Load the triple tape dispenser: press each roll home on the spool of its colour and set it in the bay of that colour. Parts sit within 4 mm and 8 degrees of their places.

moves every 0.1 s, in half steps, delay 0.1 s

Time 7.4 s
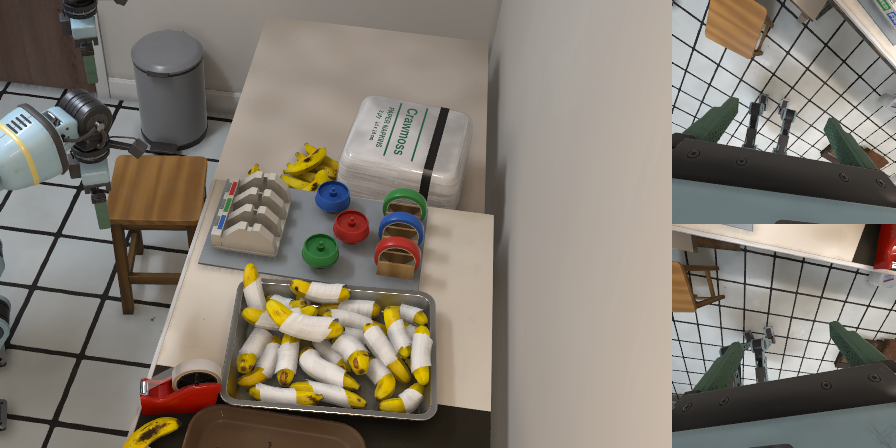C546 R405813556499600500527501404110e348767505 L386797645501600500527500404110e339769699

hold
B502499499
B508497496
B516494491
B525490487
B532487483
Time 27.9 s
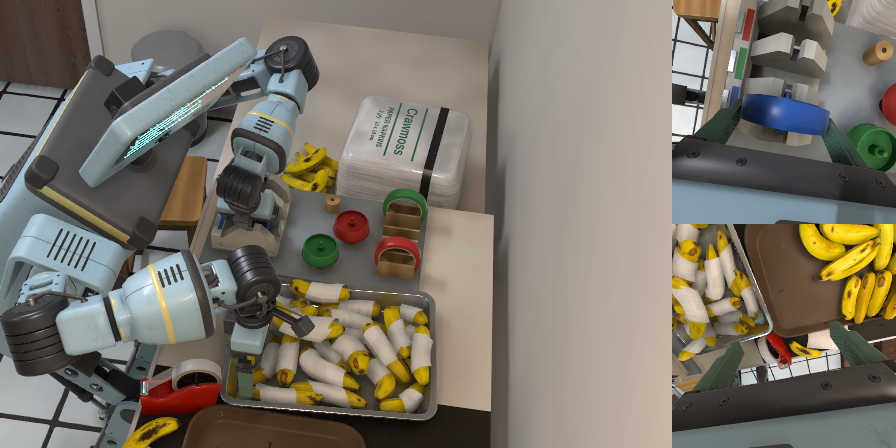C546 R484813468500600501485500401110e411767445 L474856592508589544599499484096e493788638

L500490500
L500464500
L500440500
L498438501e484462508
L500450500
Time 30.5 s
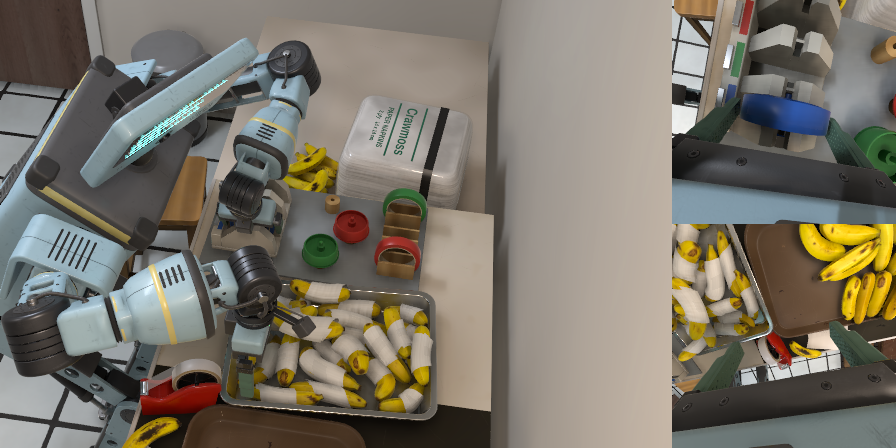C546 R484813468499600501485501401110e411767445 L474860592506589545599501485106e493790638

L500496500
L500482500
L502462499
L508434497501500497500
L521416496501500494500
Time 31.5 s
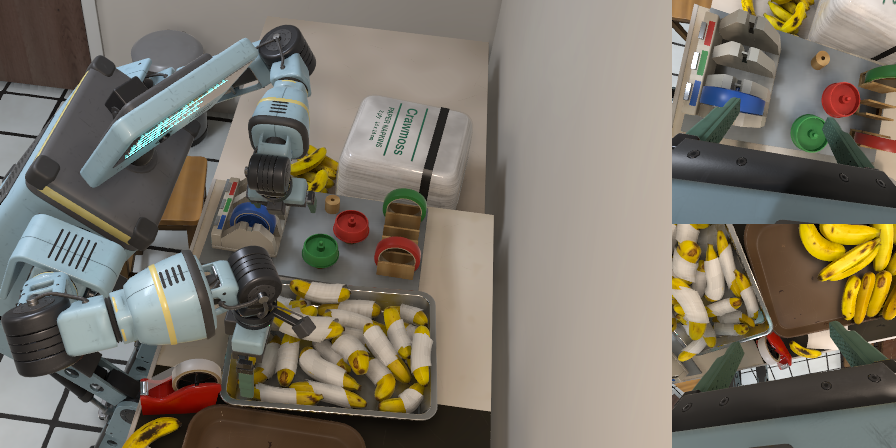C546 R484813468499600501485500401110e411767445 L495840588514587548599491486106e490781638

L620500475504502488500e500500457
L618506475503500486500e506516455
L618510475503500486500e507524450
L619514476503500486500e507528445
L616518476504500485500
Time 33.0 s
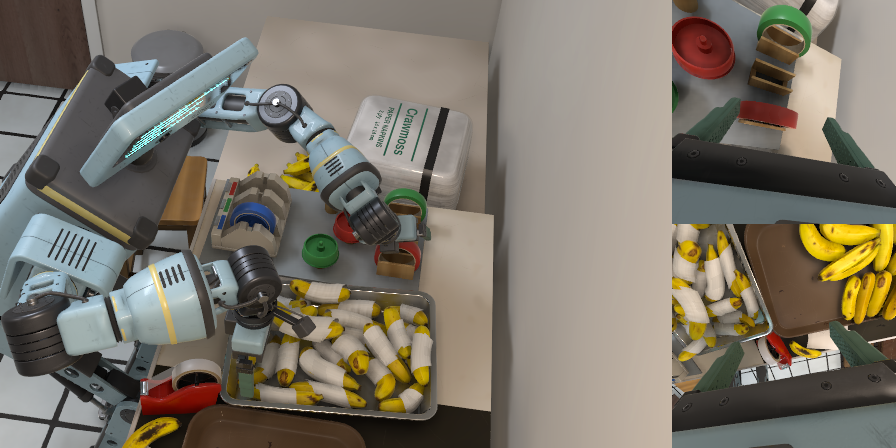C546 R484813468499600501485500401110e411767445 L553848576534577554594469486106e491795608

L500560500
L500568500
L500558500
L502538499
L500518500
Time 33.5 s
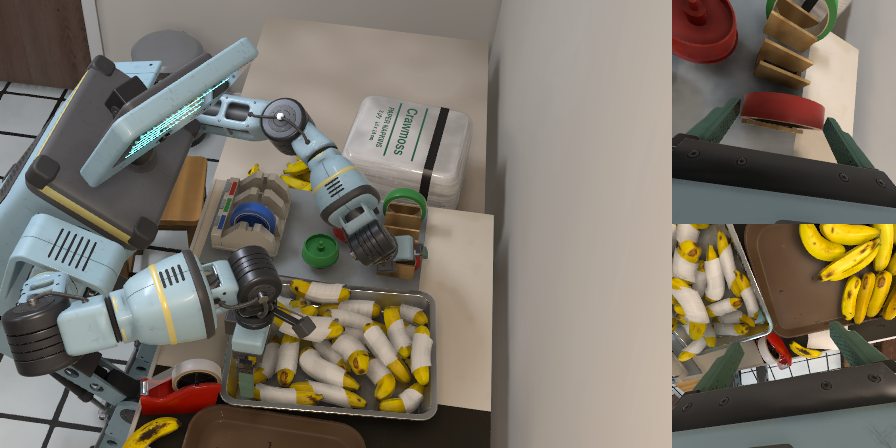C546 R485813468499600501485500401110e411767445 L554863576534576555594469486106e492803607

hold
hold
L501498502500502500460
L500498500500502500460
L500500500500500500460
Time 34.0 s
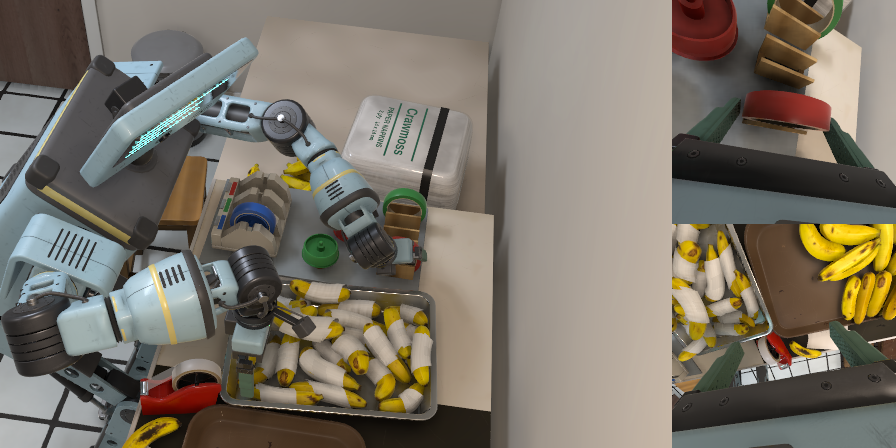C546 R484813468499600501485501401110e411767445 L554864576534576555594469485098e492804608

L500500500500498500490
L500500500500500500490
L500500500500500500490
hold
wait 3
L500482500
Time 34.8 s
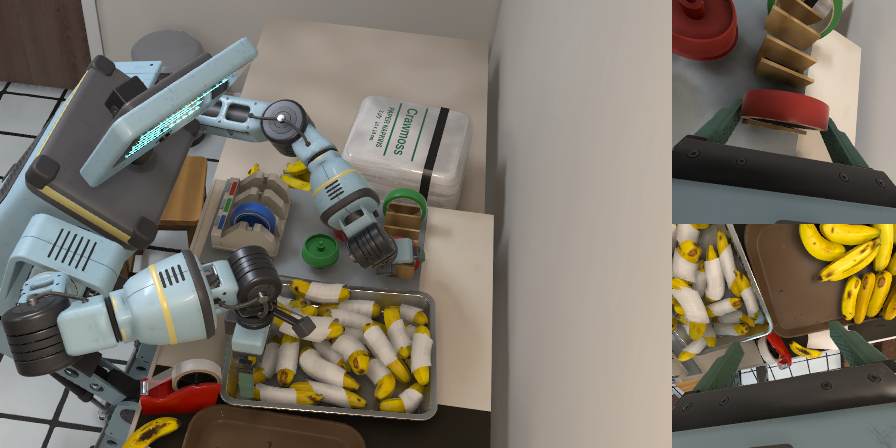C546 R484813468499600501485501401110e411767445 L554864576534576555594469485096e492804607

L500460500498500501500
L497438502489500502500
L492432506476500504500
L486446512462500508500
L481470518453502509500
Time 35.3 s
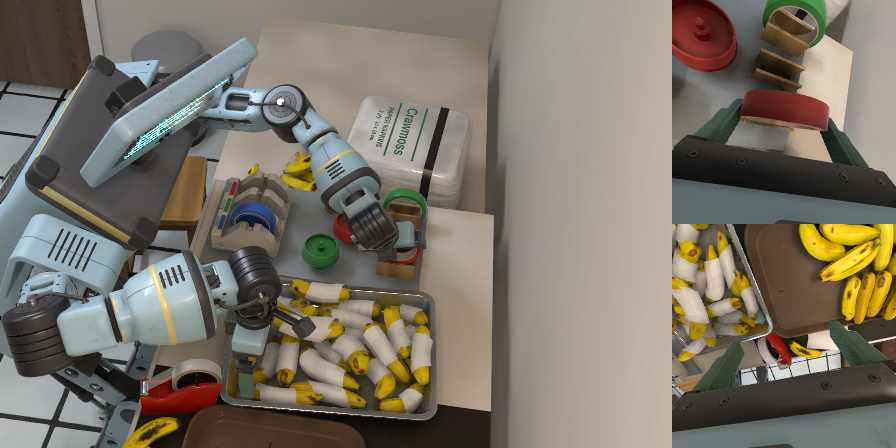C546 R484813468499600501485501401110e411767445 L553853577533581548594469488096e493796613

L474486519449502510500
L469488523447502511500e498490631
L464492526446500512500e491500631
L462496530446500512500e485516630
L462500530447502511500
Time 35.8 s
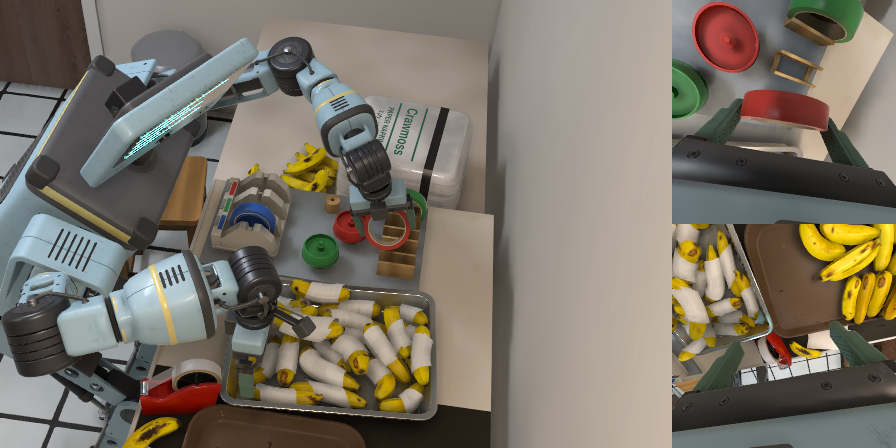C546 R484813468499600501485501401110e411767445 L546847582526596505597474500096e493791646

L461504531447502511500
L461508531447502511500
L464510529447502511500
L467512527447502511500
L469514525447500511500
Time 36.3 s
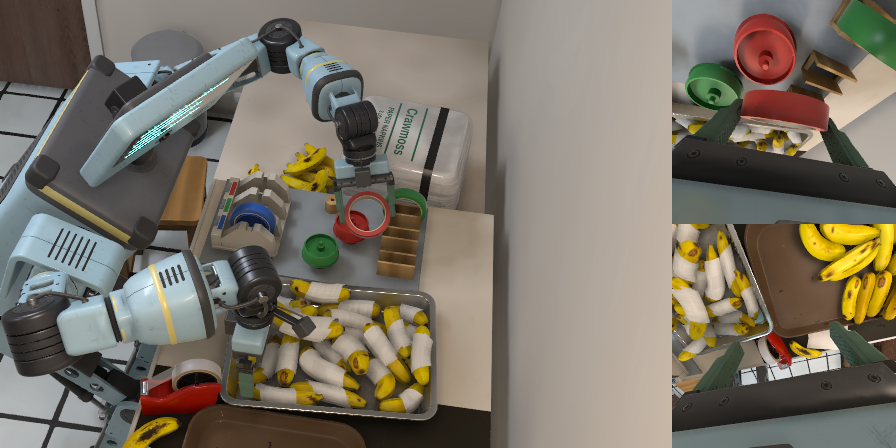C546 R484813468499600501485501401110e411767445 L535848590517589458599485508096e485803678

L474518522447502511500
L479520519449502510500
L487522513461500507500
L493522507476500504500
L497514502488500503500
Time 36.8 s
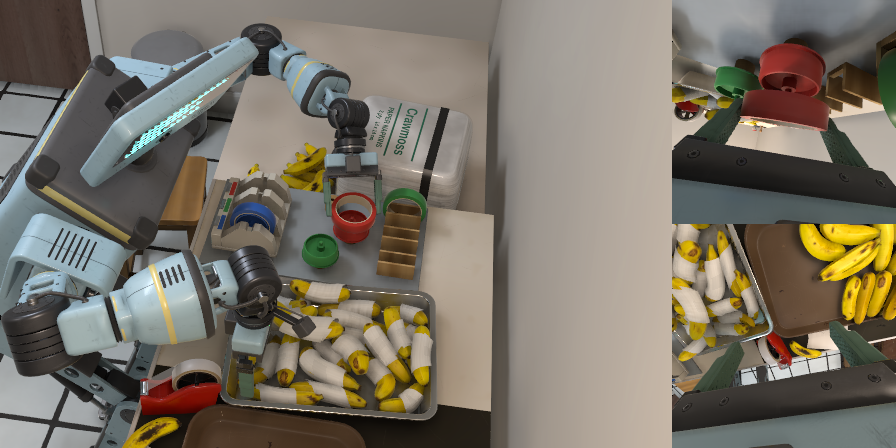C546 R484813468499600501485501401110e411767445 L529853596510563423599498511096e472819695

hold
hold
hold
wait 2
L497500499
hold
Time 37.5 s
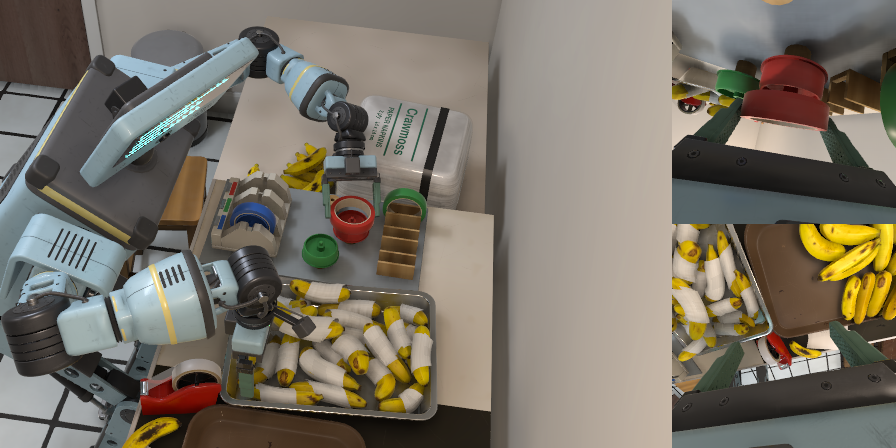C546 R484813468499600501485501401110e411767445 L528855597509559420599500511096e471822696

hold
hold
L501506502501500497500e502494499
L505514504501500494500
L504518502
L501520502
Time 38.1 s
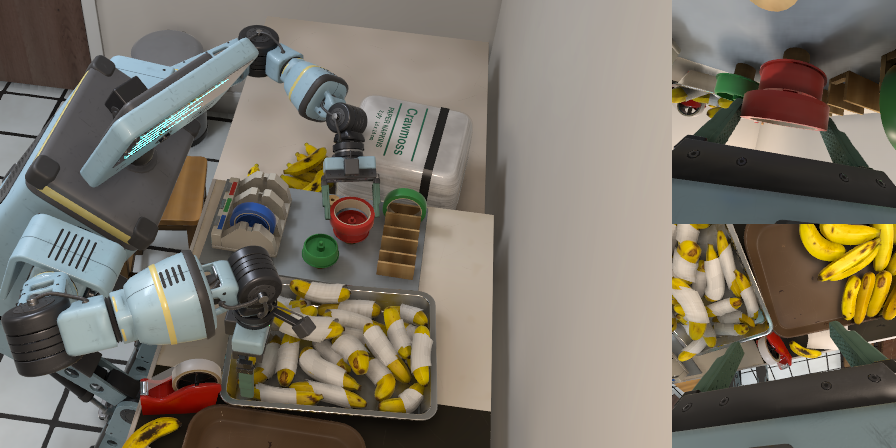C546 R484813468499600501485501401110e411767445 L528856597510559420599498511096e470821696

L500524500
L500528500
L500532500503500501500
L500534500504500499500
L500536500507500500500
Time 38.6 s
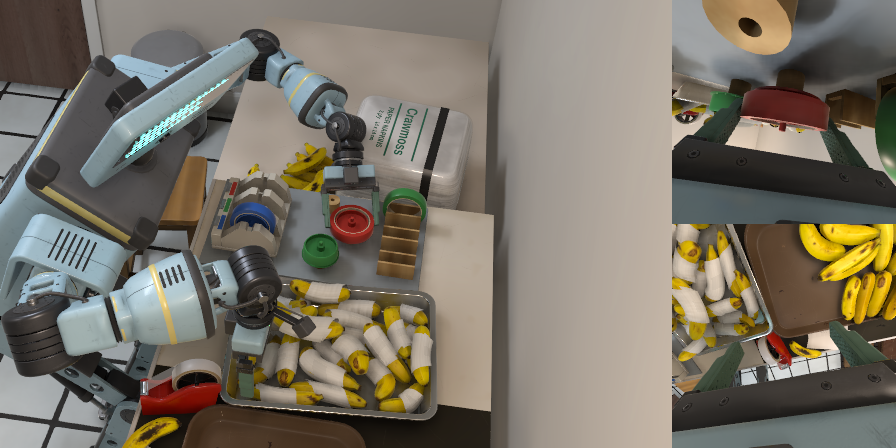C546 R484813468499600501485500401110e411767445 L529863597510559420599498511096e470824696

L498548501509500503500
L500548500509500503500
L500546500
L500530500505500504500
L500510500501500504500
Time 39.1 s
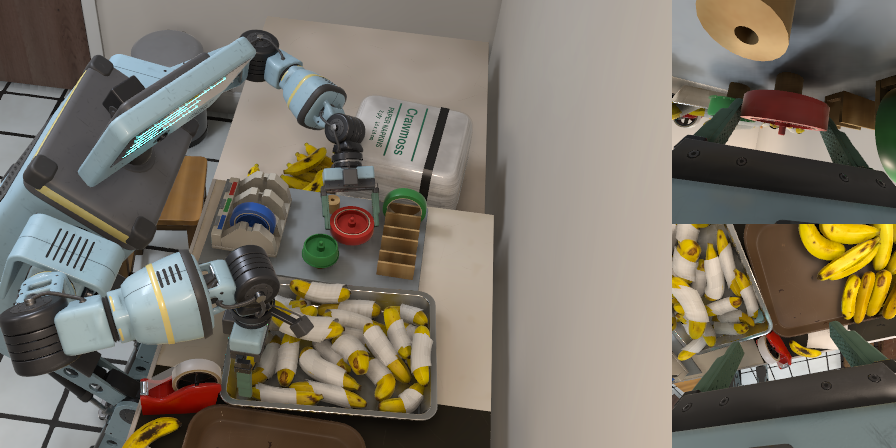C546 R484813468500600501485501401110e411767445 L529863597512559420599496511096e471824696

L500490500499500503500
L499474498
L499472498
hold
hold
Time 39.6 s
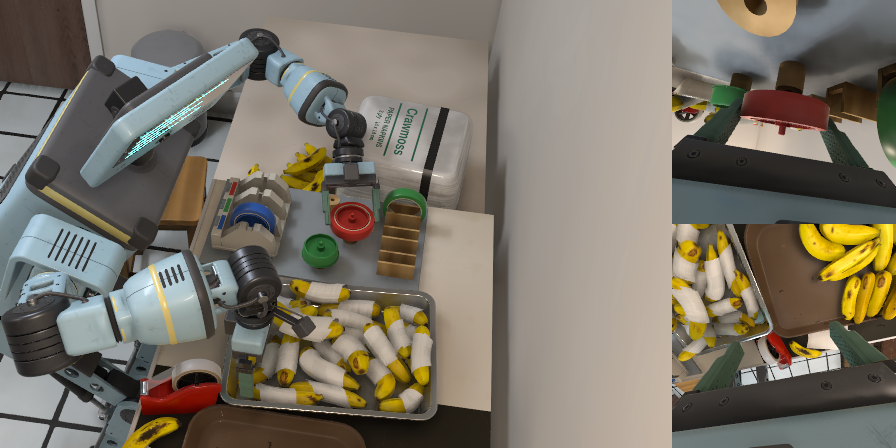C546 R484813468499600501485501401110e411767445 L529860597511559420599497511096e470823696

hold
hold
L498498501
L501498502
L501498502
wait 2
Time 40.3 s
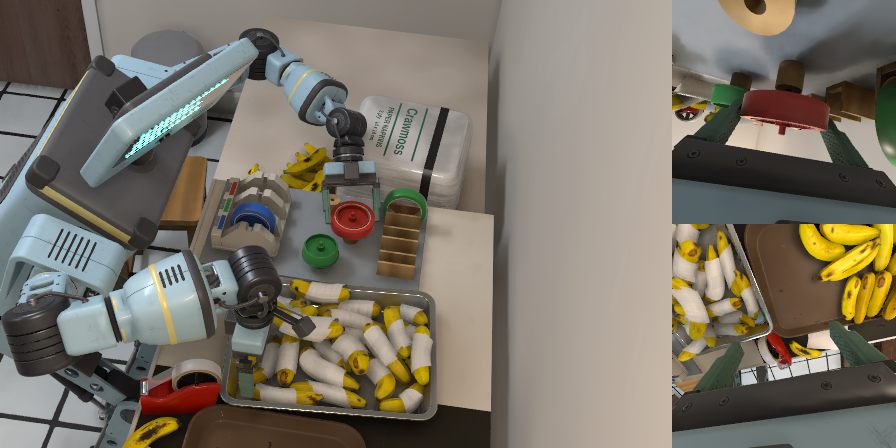C546 R484813468499600501485500401110e411767445 L529859597511559420599497511096e470823696

hold
L498482501502500499500
L497462502506502498500e501472502
L487442506519504499500
L477430508534504501500
L463432513545506499500
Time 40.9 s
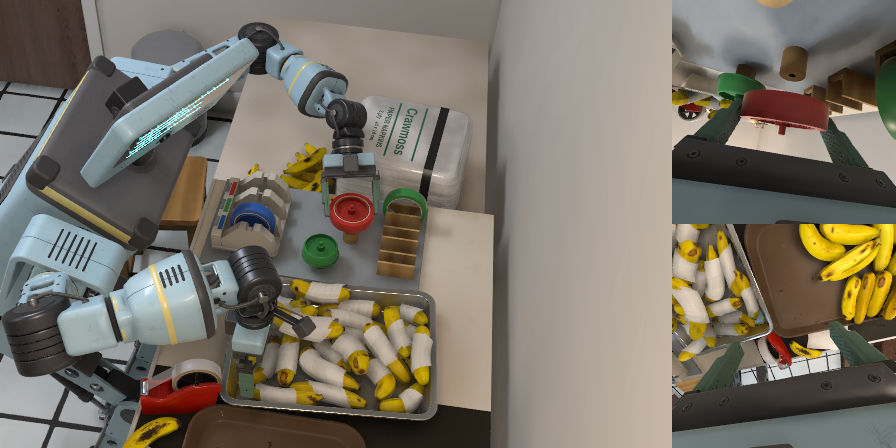C546 R484813468499600501485500401110e411767445 L527852598510564424599496510096e471817696

L453440517549508498500
L446452524550508500500
L438462526552506499500
L431470529552506499500e508442476
L427478531553508501500e508444473
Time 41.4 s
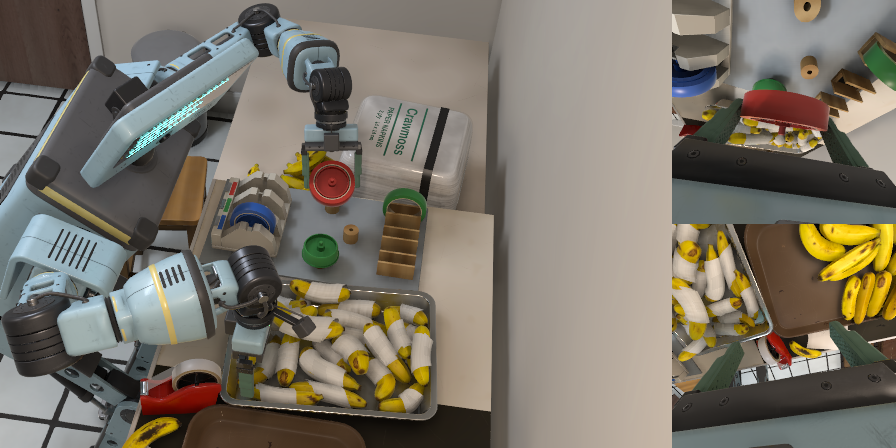C546 R484813468499600501485500401110e411767445 L515837603507591458600493502096e474801691

L426488533552508502500e509450470
L426496533553508501500e512452463
L427502531553508501500e514456460
L431508529550508500500e515458454
L437514528550508500500
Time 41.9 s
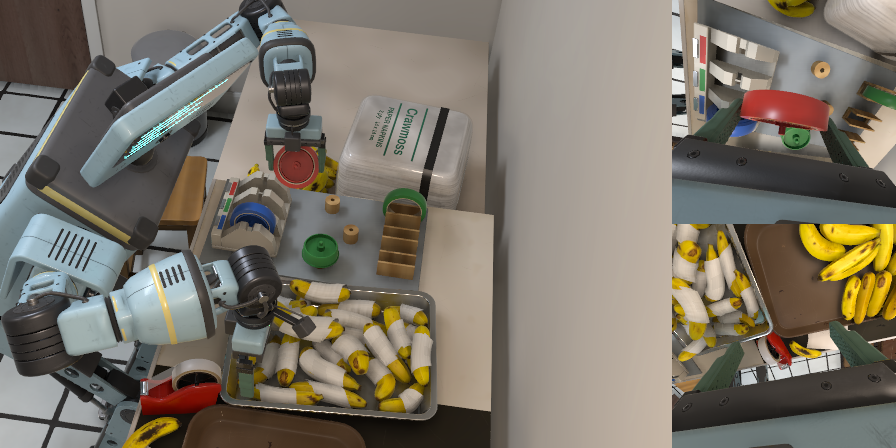C546 R484813468499600501485500401110e411767445 L495834611507600505599493492096e476788683

L441516527553506501500
L451520523550506500500
L462524518548506500500
L473526513536506500500
L483522507523504502500
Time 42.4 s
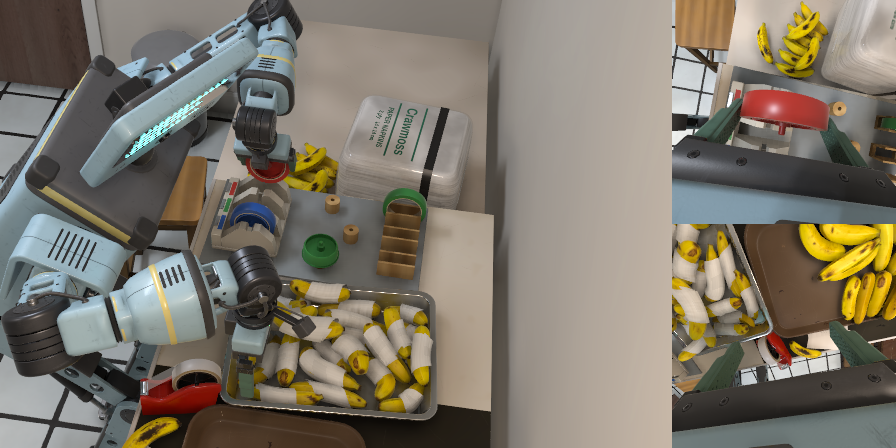C546 R484813468499600501485500401110e411767445 L481839618509587549599498484096e483780666

L492514503510502501500
Le500494493
L500500500
hold
L500502500
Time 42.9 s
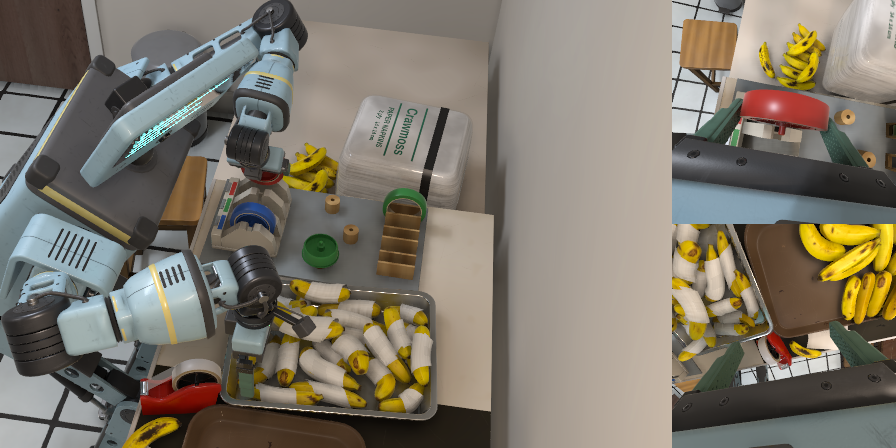C546 R484813468499600501485500401110e411767445 L478842619510581558598500482096e485780660

L498514501500498500500
L498530504
L499542503500498500500
L500548500
L500544500
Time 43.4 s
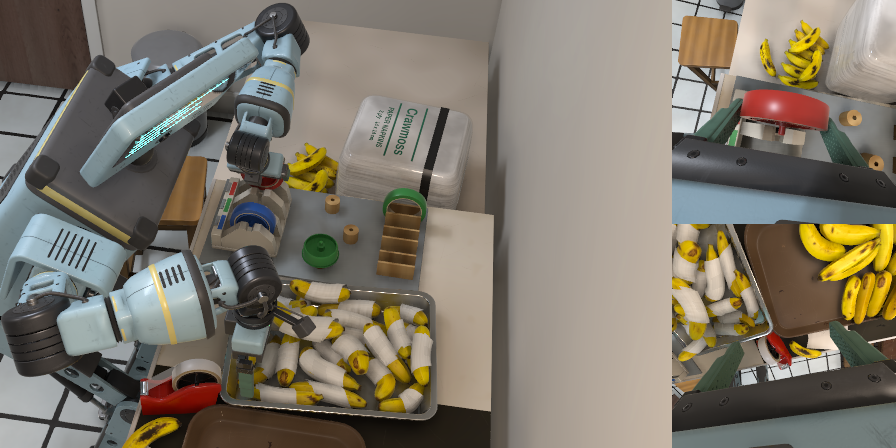C546 R484813468499600501485501401110e411767445 L478848619509581558599500484096e487783660

L500534500
L500530500
L500528500
L500522500e504506495
L500518500
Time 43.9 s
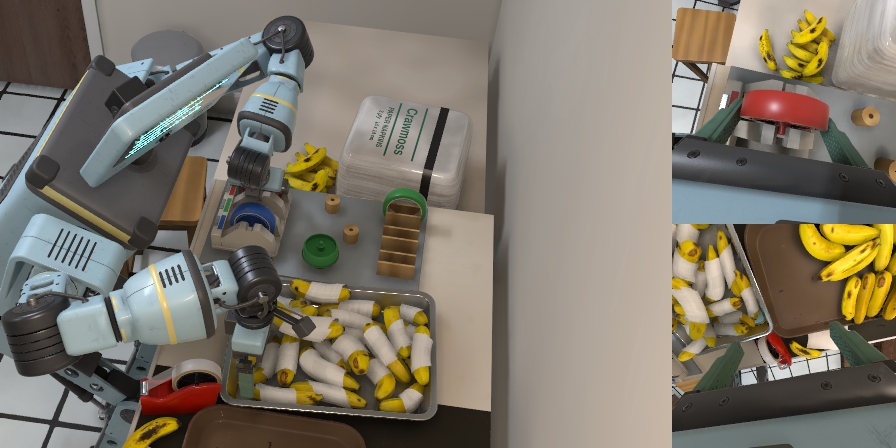C546 R484813468499600501485501401110e411767445 L478858619509581558599500484096e490789658

L500510500
hold
hold
L500500500500500500510
hold
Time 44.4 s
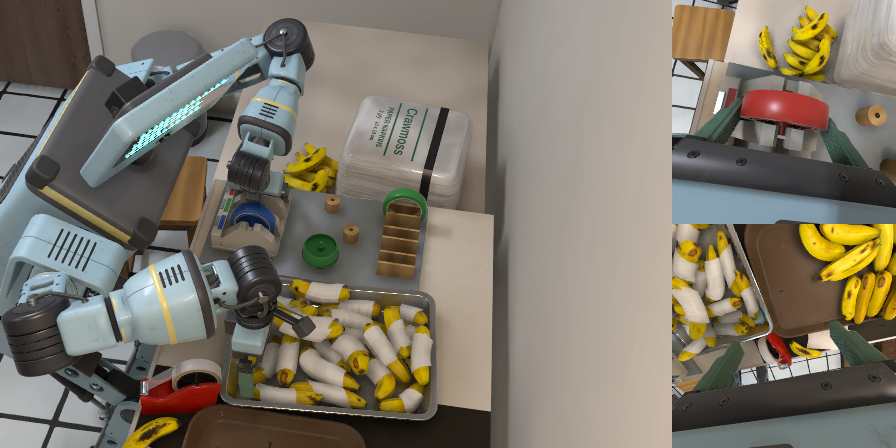C546 R484813468499600501485501401110e411767445 L478860619509581558599500484096e490790658

hold
hold
L500492500
L500474500
L504448499
L512420499499500498500
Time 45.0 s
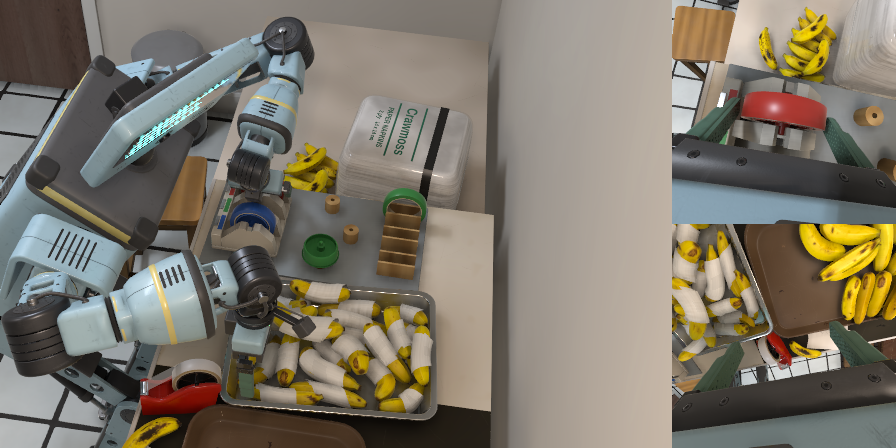C546 R484813468499600501485500401110e411767445 L478858619509581558599500484106e489789658

L538418496494500494500
L579442493492500488500e481476525
L608470493492500488500e491494516
L617486492492502488500e500506507
L619494491492502488500e506514498
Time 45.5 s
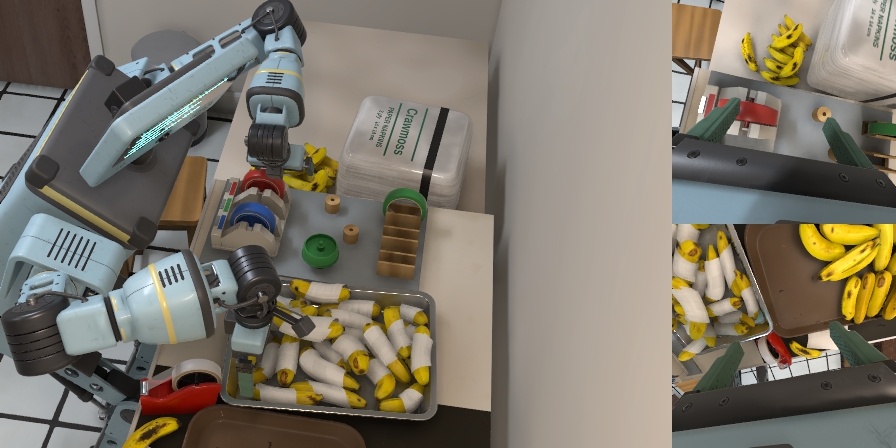C546 R484813468499600501485500401110e411767445 L493841618514583553598493484106e485782664

L619500491492500488500e511516491
L622504491495500489500e513514484
L623506490495502489500e517516475
L622512489492502488500e517518472
L620516490492502488500
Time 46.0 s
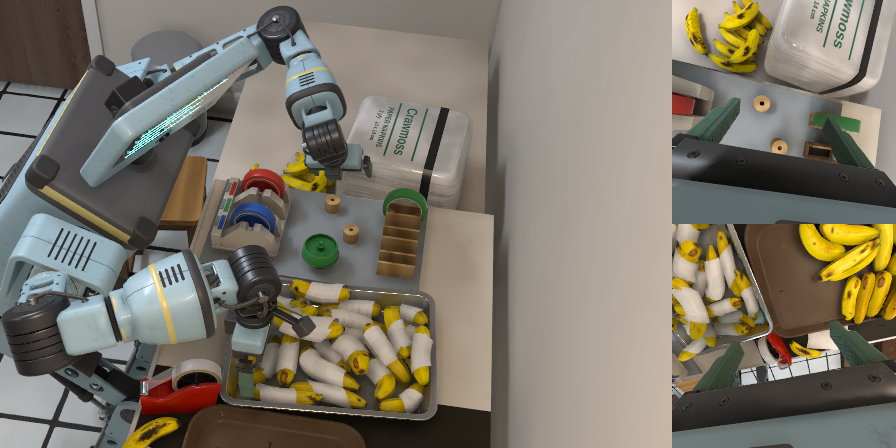C546 R484813468499600501485500401110e411767445 L526840616522585548597483484106e487785661

L619518491493502486500
L612524488493502486500
L592528490491502487500
L560528494493502490500
L533522495
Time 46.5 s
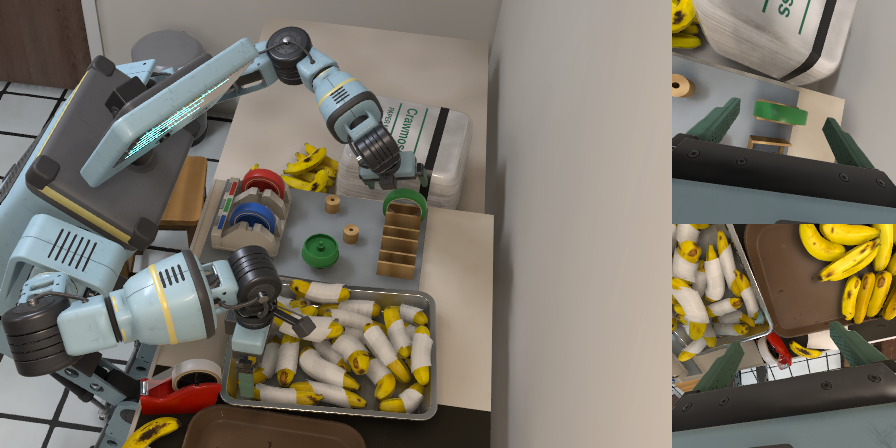C546 R484813468499600501485500401110e411767445 L555845614531585542595472486106e492792652

L512512497499500496500
hold
hold
hold
L500516500
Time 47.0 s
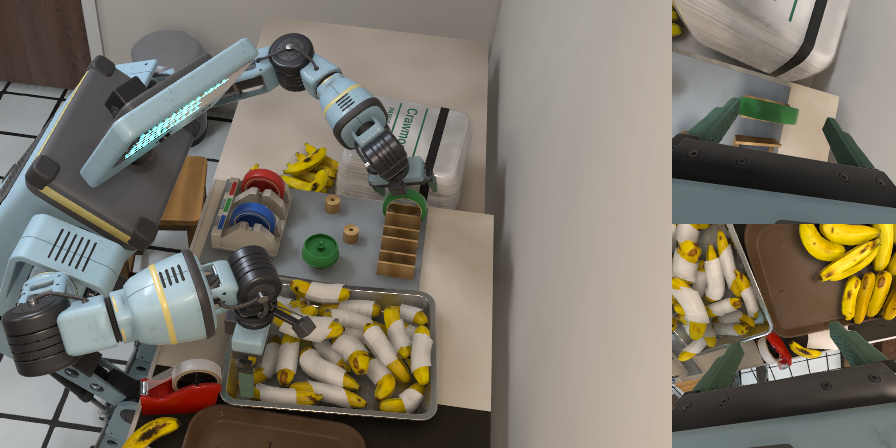C546 R484813468499600501485500401110e411767445 L559848613534585541594469486106e493794651

L498536501
L498558501498502501500
L500568500
L500558500500500500500
L500538500
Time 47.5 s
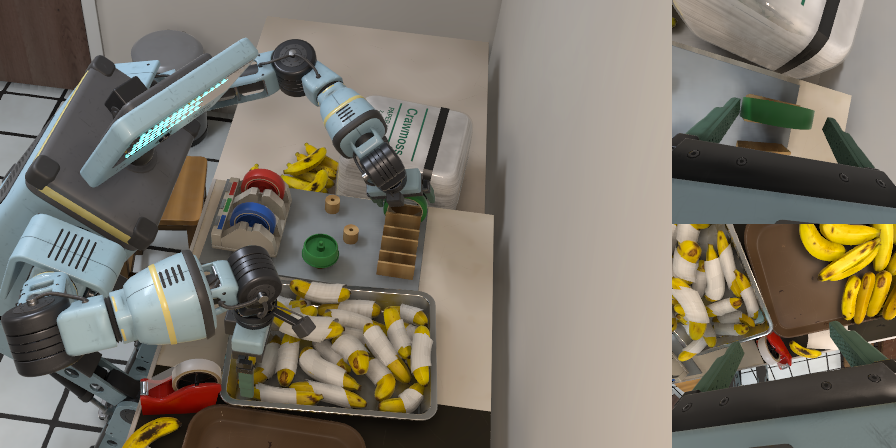C546 R484813468499600501485501401110e411767445 L559859613534585540594469485106e494799651

L500518500
hold
hold
L500500500500500500460
L500500500500500500460
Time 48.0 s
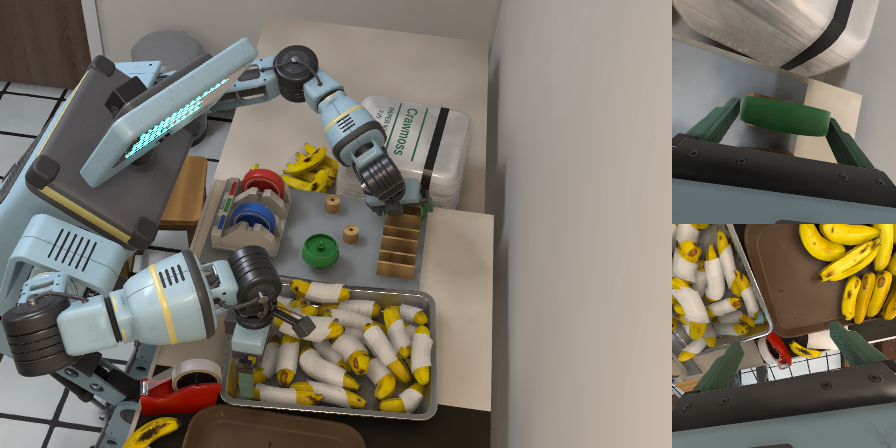C546 R484813468499600501485501401110e411767445 L559864613534585541594469485106e495802651

L500500500500500500460
L500500500500500500490
L500500500500500500490
L500500500500500500490
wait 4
L500478500e494482499
L499456498498500501500
L493436493489500502500
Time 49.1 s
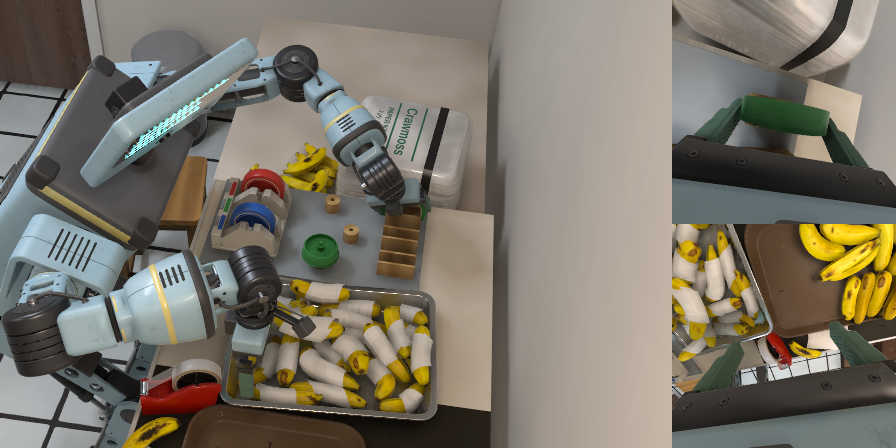C546 R485813468499600501485500401110e411767445 L559863613534585540594469485096e495801651

L485432488477502505500
L472444476461504509500
L458462465450504512500
L450478461448502513500
L441482455447502514500
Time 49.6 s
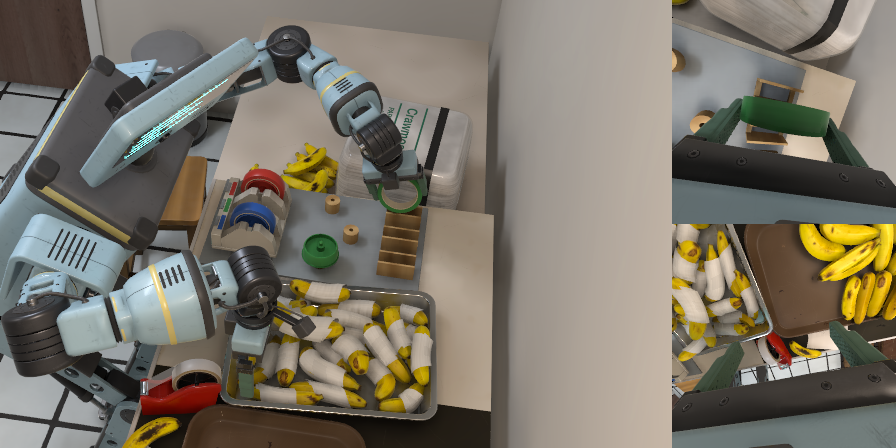C546 R484813468499600501485501401110e411767445 L553848609530594516595471491096e491795661

L434486450447504514500
L430488448446504512500e474524563
L427492445446504512500e474528558
L425498444447504514500
L426504446447504514500
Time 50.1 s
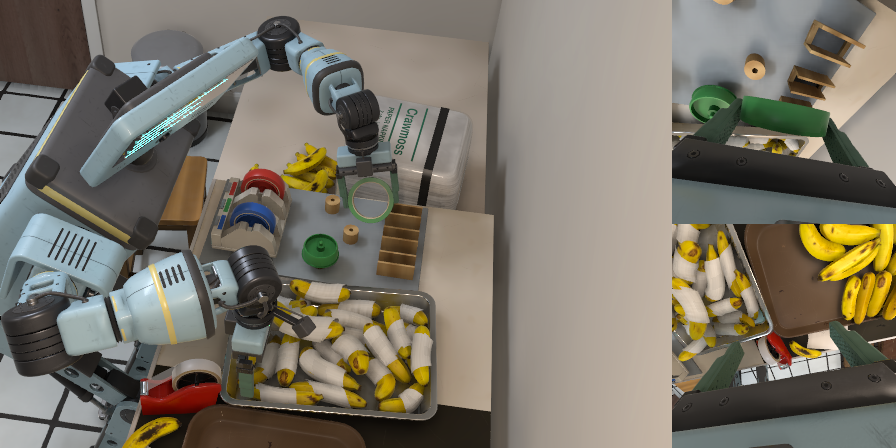C546 R484813468499600501485501401110e411767445 L536844595519593468598480500096e485801677

L430506448447504514500
L435514452447504514500
L440520456445504515500
L450526464446504512500
L460532472448504513500e472566526
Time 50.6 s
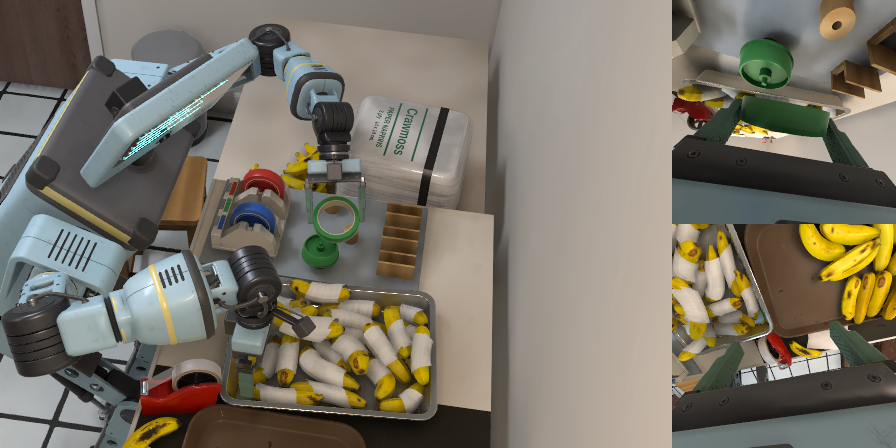C546 R484813468499600501485501401110e411767445 L518846582507569428600493503096e478815689

L476536482463502510500
L487534492479500504500
L493522497491500501500
hold
hold
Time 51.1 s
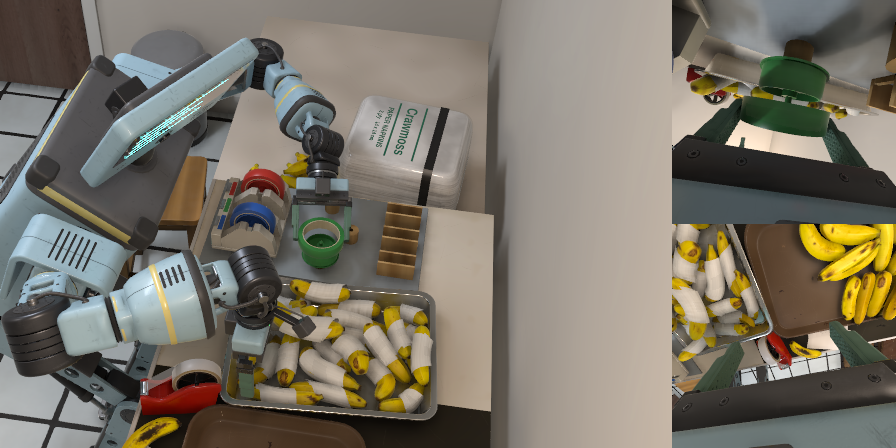C546 R484813468499600501485501401110e411767445 L512854578502545411600500503096e472828693

L502506499499500498500
L502514499496500498500
L501518497
L500520500
L500524500
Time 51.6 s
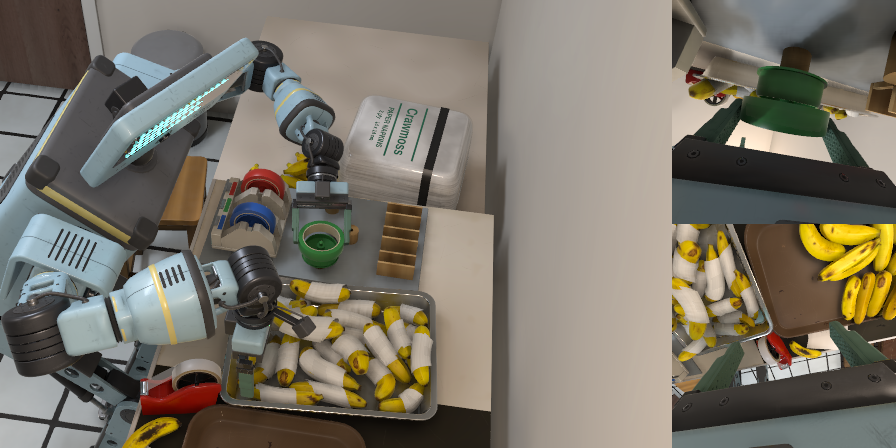C546 R484813468499600501485501401110e411767445 L512857578503544410600499503096e472830693

L500528500
L499532498502500499500
L500536500504500499500
L500536500506500501500
L501546502508500502500
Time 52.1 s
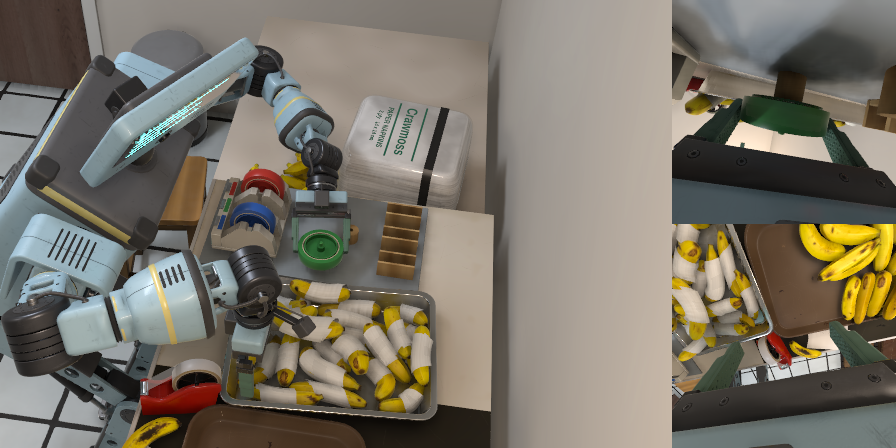C546 R484813468499600501485500401110e411767445 L512863577503544410600498502096e472833693

L501550502511500502500
L500544500509500503500
L500528500505500504500
L500508500502500503500
L500488500e502484503
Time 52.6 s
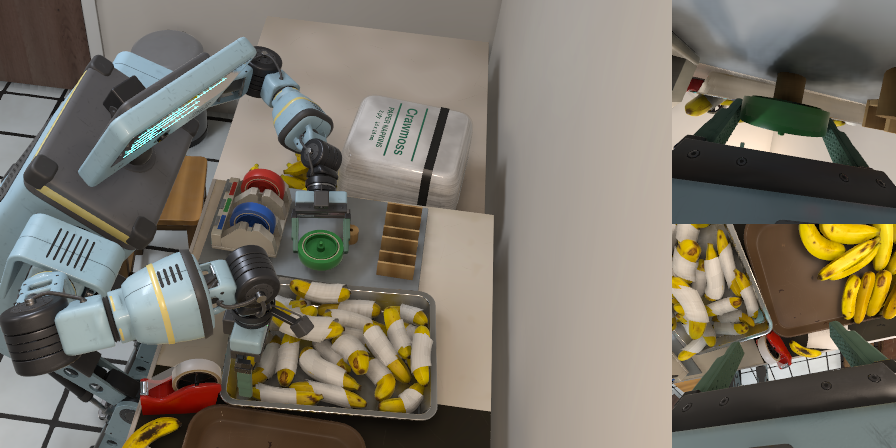C546 R484813468500600501485501401110e411767445 L512863578503543410600497503096e472834693

L500472500501500502500e504478502
L500472500
hold
hold
L500498500
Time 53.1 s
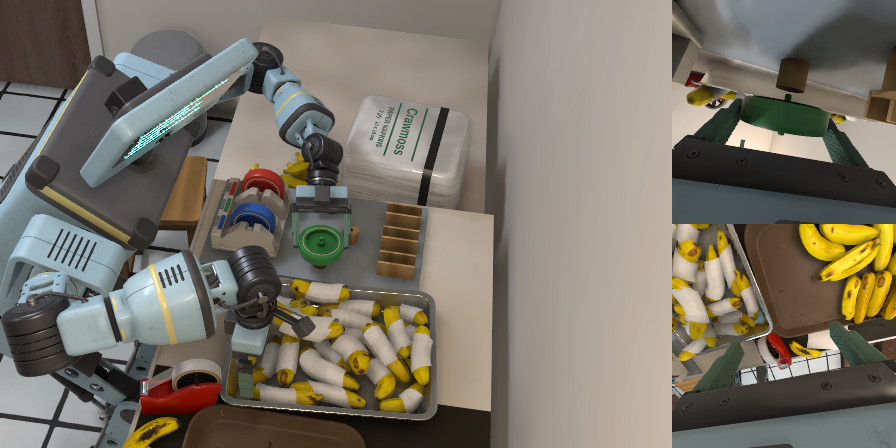C546 R484813468499600501485501401110e411767445 L512859578503544410600499503096e472831693

L500496500
L497486502506500498500
L490474507518502498500
L480462513535504498500
L472456519548506497500
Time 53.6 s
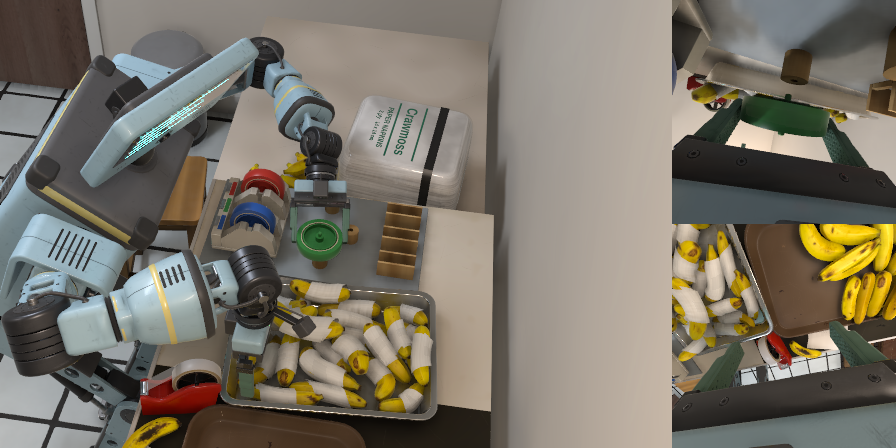C546 R484813468499600501485500401110e411767445 L510855579502552415600498501096e473827693

L464450526555506497500
L457448533555506497500
Re500500500 L450450540557504496500e516418473
L447452543557504496500e512414468
L442454543557506498500
